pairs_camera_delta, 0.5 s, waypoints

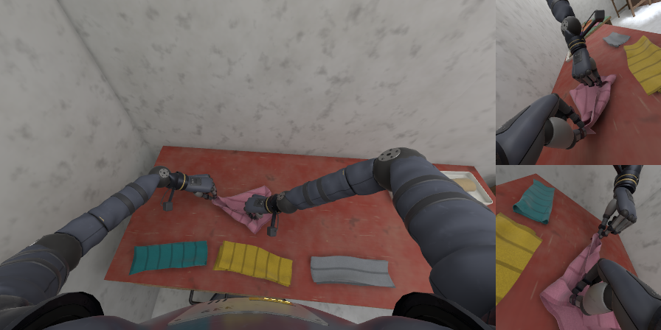R 21 209 809, -2 58 82, -93 -32 20, 0, tips 16 38 125, 17 52 126, 6 44 66, -10 40 59, -21 40 53. L -145 129 798, 21 54 82, -96 25 8, 0, tips 15 -41 125, 17 -56 126, 7 -45 63, -10 -43 56, -22 -42 50. Base. Head 0 54. Camera 1596, 0 -58 -81

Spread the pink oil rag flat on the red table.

R: position x=+2 y=-18 z=-23 grip=+1 thumb thumb_x=+2 thumb_y=+26 thumb_z=-11 index index_x=+4 index_y=-26 index_z=-13 middle middle_x=+0 middle_y=+1 middle_z=-2 ring ring_x=+0 ring_y=+1 ring_z=-1 little little_x=+0 little_y=+1 little_z=-1 | L: position x=+0 y=-6 z=-9 rotation rx=+0.2 ry=-0.2 rz=-0.6 thumb thumb_x=+3 thumb_y=-24 thumb_z=-11 index index_x=+3 index_y=+24 index_z=-11 middle middle_x=+0 middle_y=+1 middle_z=+1 ring ring_x=+0 ring_y=+0 ring_z=+0 little little_x=+0 little_y=+0 little_z=+0 | base forward=+0 left=+0 turn_left=+0.0 | head pan=-0.1 tilt=+0.0
